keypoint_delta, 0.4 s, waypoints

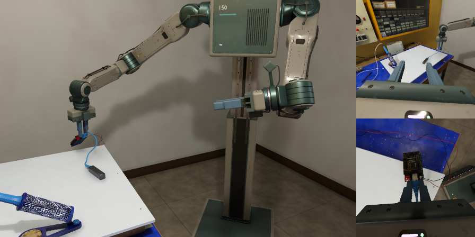R -433 440 1202, -6 100 4, 65 1 76, 15. L 115 199 772, -96 18 23, 26 14 95, 50. Camera 524, 0 29 96, 100 1 0

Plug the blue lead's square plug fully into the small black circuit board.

R537512481460490514423489500 L501500500500500500500500500
